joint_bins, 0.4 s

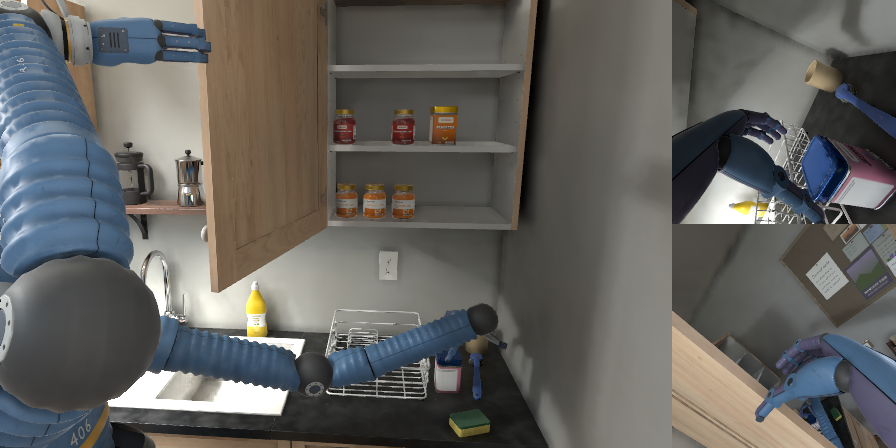R joints 126 19 -37 113 65 -93 151, 298 99 1877, 26 97 0, 97 -26 -1, 61, tips 15 4 143, 23 80 142, 6 80 142, -10 81 137. L joints 63 20 -5 48 -48 -105 47, 863 686 1065, -39 33 -86, -12 -94 -31, 114, tips 15 23 140, 23 -106 142, 6 -106 142, -11 -107 137. Torso joints 446. Camera 628 -710 1762, -8 97 -22, 100 9 0

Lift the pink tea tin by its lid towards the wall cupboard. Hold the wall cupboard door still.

132 117 116 120 118 132 131 97 128 136 129 128 122 128 128 122 128 128 121 128 121 126 130 115 128 137 146 199 128 114 129 128 133 128 128 134 128 128 134 128 129
